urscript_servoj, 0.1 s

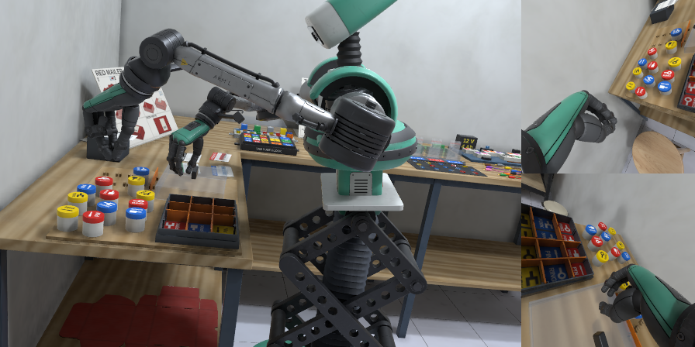R joints 69 44 -70 122 53 -64 26, 448 -6 889, 6 2 -100, 65 76 6, 16, tips 15 31 124, 24 63 125, 6 63 126, -10 41 66, -22 39 60. L joints 81 92 -56 97 105 -71 -21, 477 458 1046, 1 0 -100, -90 43 -1, 0, tips 15 -42 124, 24 -51 125, 6 -50 125, -10 -41 60, -22 -40 54. Torso joints 221. Camera 169 1317 1298, 5 -96 -28, -99 -9 13
servoj([1.2091, 0.7640, -1.2247, 2.1357, 0.9234, -1.1105, 0.4543]) # right
rq_move(211) # right
set_thumb([0.015, 0.031, 0.124]) # right
set_index([0.024, 0.063, 0.125]) # right
set_middle([0.006, 0.063, 0.126]) # right
set_ring([-0.010, 0.041, 0.066]) # right
set_little([-0.022, 0.039, 0.060]) # right
servoj([1.4206, 1.6117, -0.9856, 1.6895, 1.8391, -1.2315, -0.3657]) # left
rq_move(255) # left
set_thumb([0.015, -0.042, 0.124]) # left
set_index([0.024, -0.051, 0.125]) # left
set_middle([0.006, -0.050, 0.125]) # left
set_ring([-0.010, -0.041, 0.060]) # left
set_little([-0.022, -0.040, 0.054]) # left
set_torso([0.221])

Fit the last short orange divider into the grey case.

servoj([1.1969, 0.8050, -1.1943, 2.1045, 0.8834, -1.1364, 0.5522]) # right
rq_move(210) # right
set_little([-0.021, 0.039, 0.060]) # right
servoj([1.4198, 1.6111, -0.9865, 1.6891, 1.8384, -1.2305, -0.3660]) # left
set_thumb([0.016, -0.045, 0.123]) # left
set_index([0.023, -0.048, 0.124]) # left
set_middle([0.006, -0.049, 0.124]) # left
set_little([-0.021, -0.040, 0.054]) # left
